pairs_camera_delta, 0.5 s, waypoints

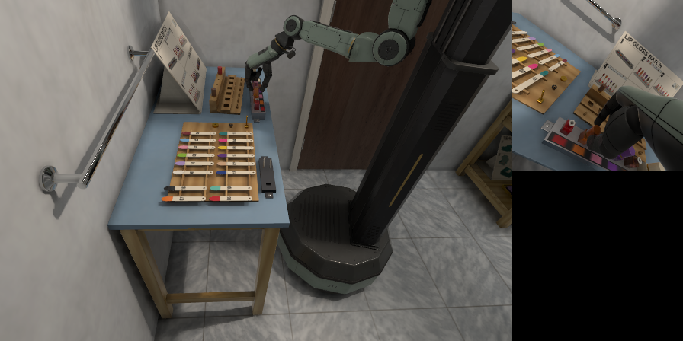R 3 -339 1147, -6 72 69, -100 -7 -1, 11, tips 20 35 149, 20 78 150, 8 53 90, -13 48 79. Base. Camera 1415, 6 -72 -69

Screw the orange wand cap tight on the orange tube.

position x=+0 y=-1 z=+0 rotation rx=+2.2 ry=-28.3 rz=-27.7 grip=-1 thumb thumb_x=+0 thumb_y=+0 thumb_z=+0 index index_x=+0 index_y=+0 index_z=+0 middle middle_x=+0 middle_y=+0 middle_z=-1 ring ring_x=+0 ring_y=+0 ring_z=+0 | base forward=+0 left=+0 turn_left=+0.0
